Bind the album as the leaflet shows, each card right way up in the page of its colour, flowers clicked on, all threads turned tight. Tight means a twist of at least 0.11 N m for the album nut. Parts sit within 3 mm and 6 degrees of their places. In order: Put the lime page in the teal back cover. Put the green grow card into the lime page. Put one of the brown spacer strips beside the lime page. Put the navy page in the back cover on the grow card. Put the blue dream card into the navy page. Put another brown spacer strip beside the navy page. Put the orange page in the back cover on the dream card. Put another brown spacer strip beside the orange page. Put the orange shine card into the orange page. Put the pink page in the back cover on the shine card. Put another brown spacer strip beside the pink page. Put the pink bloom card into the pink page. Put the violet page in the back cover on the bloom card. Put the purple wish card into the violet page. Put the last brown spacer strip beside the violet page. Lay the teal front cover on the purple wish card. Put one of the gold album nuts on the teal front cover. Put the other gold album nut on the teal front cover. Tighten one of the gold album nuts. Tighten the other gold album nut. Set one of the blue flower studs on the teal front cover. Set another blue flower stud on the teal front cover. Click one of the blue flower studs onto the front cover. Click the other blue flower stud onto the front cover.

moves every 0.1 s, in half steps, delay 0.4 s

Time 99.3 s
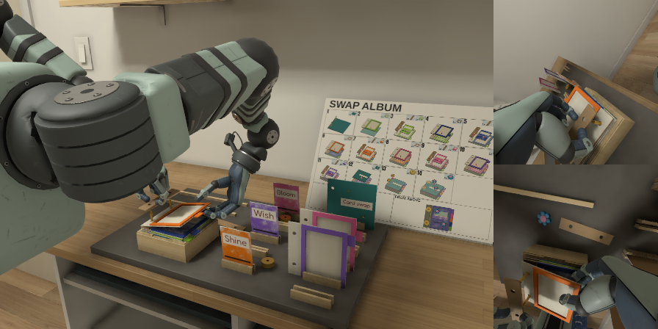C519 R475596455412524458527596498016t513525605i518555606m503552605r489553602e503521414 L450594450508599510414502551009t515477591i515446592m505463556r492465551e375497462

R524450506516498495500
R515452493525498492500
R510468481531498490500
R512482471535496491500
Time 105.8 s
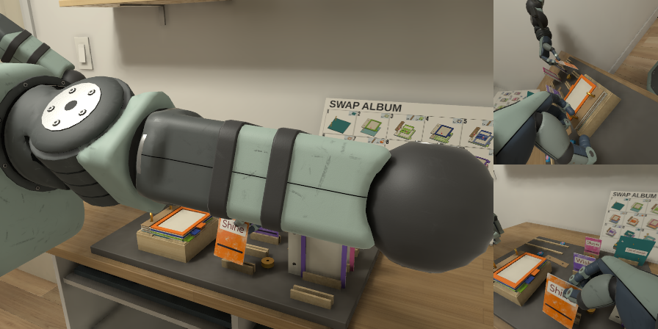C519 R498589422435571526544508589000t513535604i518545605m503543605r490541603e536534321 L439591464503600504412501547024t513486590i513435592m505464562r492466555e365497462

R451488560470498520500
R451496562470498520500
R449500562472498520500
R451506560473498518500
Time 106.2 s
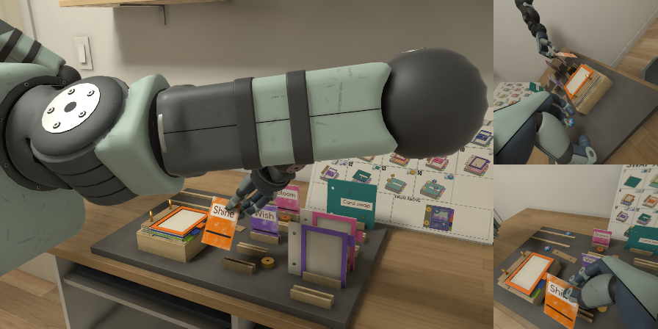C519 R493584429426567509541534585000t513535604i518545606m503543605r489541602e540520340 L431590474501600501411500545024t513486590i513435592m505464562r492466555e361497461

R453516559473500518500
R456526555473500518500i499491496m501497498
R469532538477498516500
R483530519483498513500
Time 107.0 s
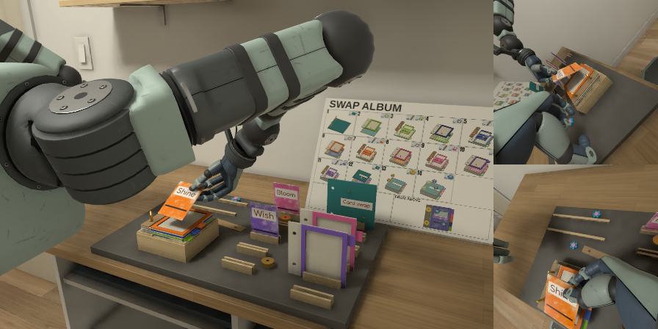C519 R472587454410541482522575562000t513535604i517545605m504543604r489541602e530514386 L431590475500600501411500545024t513486590i513435592m505464562r492466555e361497461

hold
hold
hold
R502500498 L500498498
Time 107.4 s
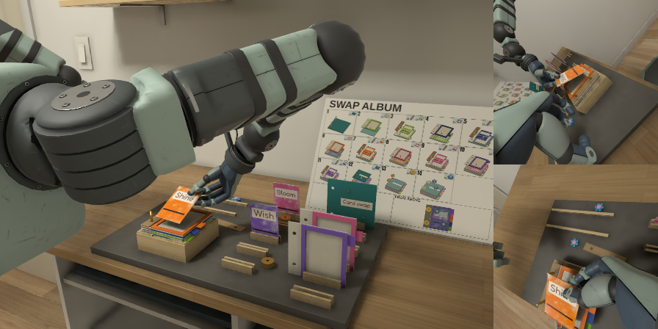C519 R471589455409537481520579559000t513535604i517545605m504543604r489540602e529516388 L431590475501600501411500545024t513486590i513435592m505464562r492466555e361497461

L502498496
hold
R500498498t499511496i500492497 L500500498
hold
hold
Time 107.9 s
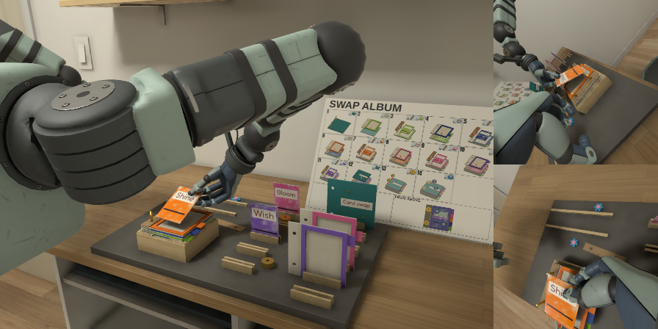C519 R471589455409537481520579559000t513535604i517545605m504543604r489540602e529516388 L431590475501600501411500545024t513486590i513435592m505464562r492466555e361497461

R500502498502496500500
R498504496504494500500
R498506496504494502500
R498508496506494502500
R498508496506494500500
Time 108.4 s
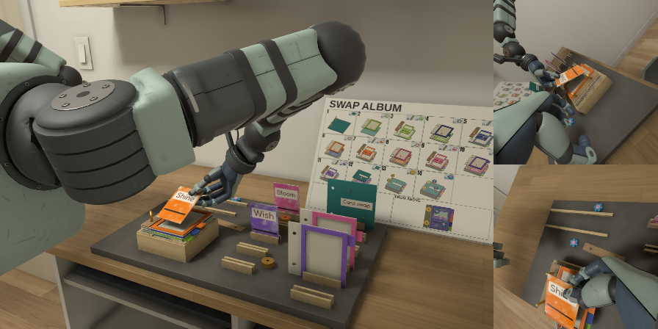C519 R472589455409537481520578559000t513535604i517545606m504543604r489540602e529516388 L431590475500600501411500545024t513486590i513435592m505464562r492466555e361497461

R498506496504494500500
R498506496
R498506498
R502504496
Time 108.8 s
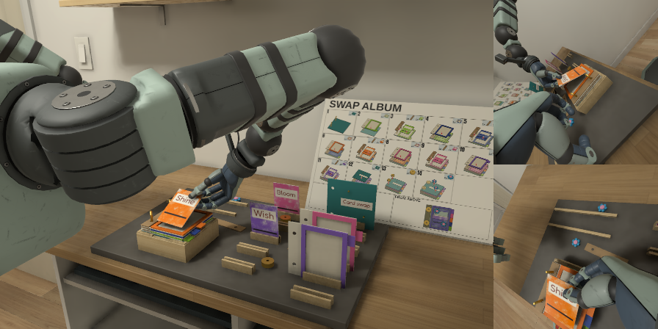C519 R472591454410537478516576563000t513535604i517545606m504543604r489540602e529517388 L431590475500600501411500545024t513486590i513435592m505464562r492466555e361497461

R504500494500500498500
R500500496498500496500
R498500498496500494500
R498504498
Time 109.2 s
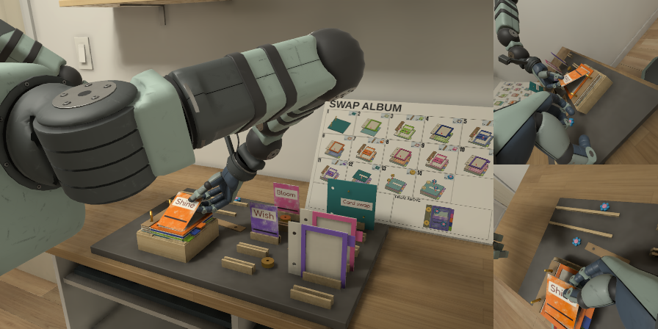C519 R471593454410537476515576564000t513535604i517545606m504543604r489540602e529518389 L431590475501600501411500545024t513486590i513435592m505464562r492466555e361497461

R496506500
R498508500500500498500
R498508500
R498506498500500498500
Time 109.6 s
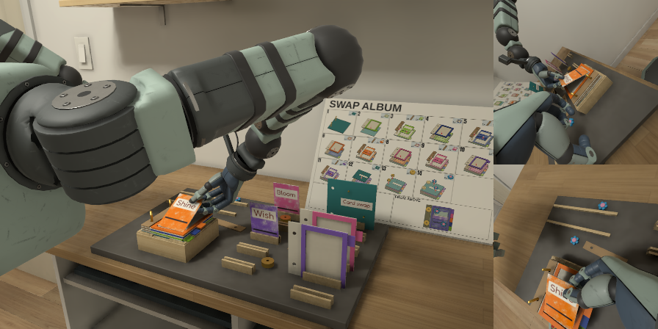C519 R472593454411540476517576563000t513535604i517545606m504543604r489540602e528517389 L431590475501600501411500545024t513486590i513435592m505464562r492466555e361497461

hold
R498498498
hold
hold
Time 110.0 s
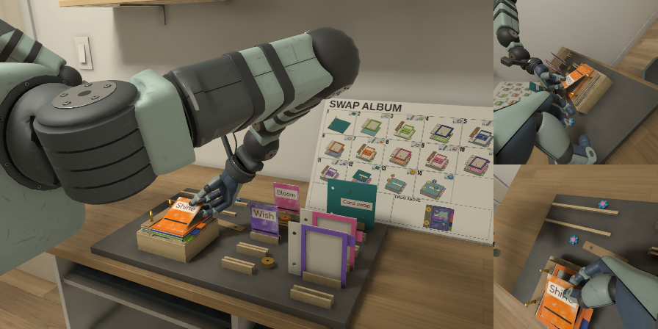C519 R471595454412541476518576562000t513535604i517545606m504543604r489540602e528518390 L431590475500600501411500545024t513486590i513435592m505464562r492466555e361497461

hold
hold
R496500496
hold
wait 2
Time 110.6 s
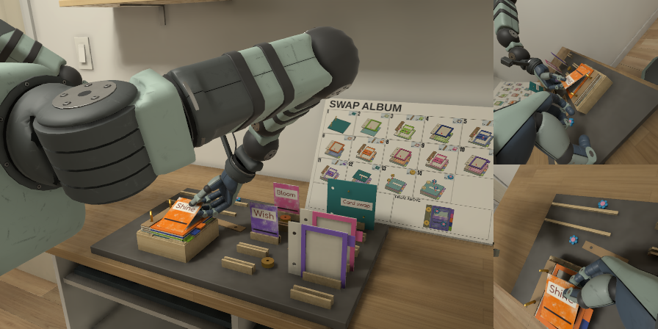C519 R471595454412541476518576562000t513535604i517546606m504543604r489540602e527518391 L431590475500600501411500545024t513486590i513435592m505464562r492466555e361497461

R500498498500502498500
R500498498498504496500
R500498496498504496500
R498500496500504496500
hold
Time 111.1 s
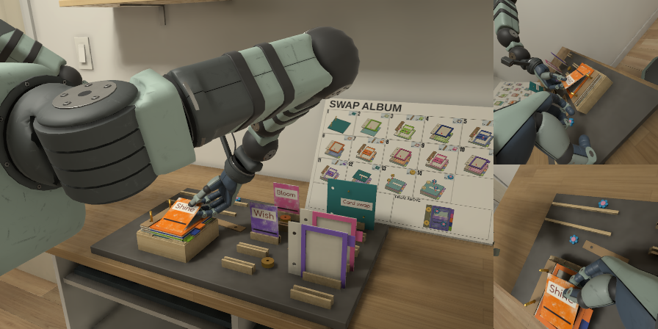C519 R471595454412541476518576562000t513535604i517546606m504543604r489540602e528518391 L431590475500600501411500545024t513486590i513435592m505464562r492466555e361497461

hold
hold
hold
hold
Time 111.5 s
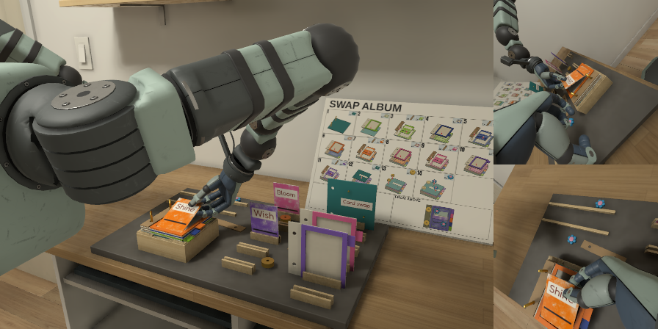C519 R471595454413543478522576561000t513535604i517546606m504543604r489540602e528517390 L431590475501600501411500545024t513486590i513435592m505464562r492466555e361497461

R500498496t499505498i500496498m500499499
R502498498t500499500i500499500m500499500
R507496509i500501500m500501500r500501500
R512494521
R514492527t500499500i500501500m500502500r500502500
R518486527i500501500r500502500
R529466512504500496500t500495500i500505500m500505500r500506500e503488492
